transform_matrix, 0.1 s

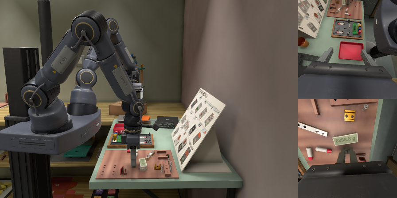R 415 -175 23, 0 0 -100, 22 -98 0, 13. L 296 316 159, 14 -69 -71, -98 -20 0, 90. Base. Camera 616 -1023 443, -16 97 -19, 99 17 1
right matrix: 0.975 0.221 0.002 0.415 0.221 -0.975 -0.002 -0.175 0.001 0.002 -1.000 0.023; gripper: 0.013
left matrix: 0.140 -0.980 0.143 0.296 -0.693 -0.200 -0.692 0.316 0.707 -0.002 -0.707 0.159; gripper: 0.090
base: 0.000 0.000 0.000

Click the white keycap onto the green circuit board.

right matrix: 0.975 0.221 0.003 0.415 0.221 -0.975 -0.001 -0.175 0.003 0.002 -1.000 0.041; gripper: 0.000
left matrix: 0.140 -0.980 0.143 0.296 -0.693 -0.200 -0.693 0.316 0.707 -0.002 -0.707 0.159
